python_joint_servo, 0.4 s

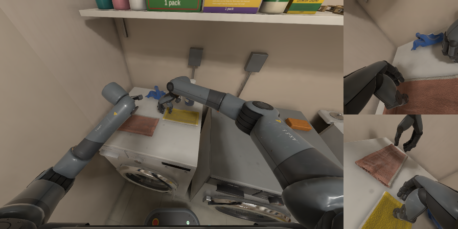R joints 73 27 -68 65 93 -57 -30, 656 35 886, -3 -8 -100, 24 97 -9, 31, tips 16 23 124, 26 70 125, 6 71 125, -15 71 121. L joints 25 37 -24 114 16 -96 56, 592 235 946, -1 0 -100, -94 -34 1, 32, tips 16 -23 123, 26 -71 125, 6 -71 124, -15 -71 121. Torso joints 643. Base. Head 0 46. Camera 131 0 1400, 70 0 -72, 0 -100 0
right.servo_j([1.279, 0.465, -1.195, 1.131, 1.632, -1.003, -0.522])
right.gripper.move(0.031)
right.move_thumb(0.016, 0.023, 0.124)
right.move_index(0.026, 0.070, 0.125)
right.move_middle(0.006, 0.071, 0.125)
right.move_ring(-0.015, 0.071, 0.121)
left.servo_j([0.441, 0.647, -0.418, 1.985, 0.287, -1.675, 0.970])
left.gripper.move(0.032)
left.move_thumb(0.016, -0.023, 0.123)
left.move_index(0.026, -0.071, 0.125)
left.move_middle(0.006, -0.071, 0.124)
left.move_ring(-0.015, -0.071, 0.121)
torso.move(0.643)
base.move(0.000, 0.000, 0.000)
head.move(-0.001, 0.801)

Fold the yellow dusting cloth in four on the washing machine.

right.servo_j([1.271, 0.450, -1.219, 1.103, 1.643, -0.975, -0.546])
right.move_thumb(0.017, 0.023, 0.124)
right.move_index(0.025, 0.070, 0.125)
left.servo_j([0.440, 0.647, -0.419, 1.985, 0.286, -1.673, 0.971])
left.gripper.move(0.031)
left.move_thumb(0.017, -0.023, 0.123)
left.move_index(0.025, -0.071, 0.124)
left.move_ring(-0.014, -0.071, 0.121)
